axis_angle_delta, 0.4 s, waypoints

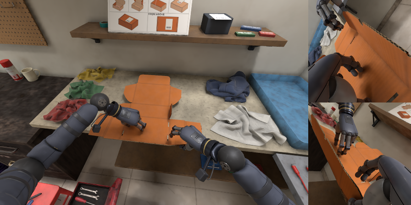R 444 -47 870, 32 35 -88, 58 66 47, 44, tips 15 17 124, 24 76 126, 7 77 125, -10 40 66, -22 39 60. L 512 164 839, 30 -7 -95, 12 99 -4, 56, tips 14 -13 124, 24 -84 125, 6 -83 125, -10 -40 66, -22 -39 59. Base. Head 8 44. Camera 127 10 1393, 72 10 -69, 14 -99 0

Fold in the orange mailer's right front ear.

right position: 4.0 2.8 1.8; rotation: -0.01 0.03 1.00 13.6; gripper: 4.4; thumb: 0.0 0.1 0.0; index: 0.0 0.0 0.0; middle: 0.0 0.0 0.0; ring: 0.0 0.0 0.1; little: 0.0 0.0 0.0
left position: 0.2 0.3 -1.3; rotation: -0.42 0.89 0.17 0.9; gripper: 6.8; thumb: 0.4 1.2 0.0; index: 0.1 -0.1 0.0; middle: 0.0 0.0 0.1; ring: 0.0 0.0 0.0; little: 0.0 0.0 0.0
base: 0.0 0.0 0.0
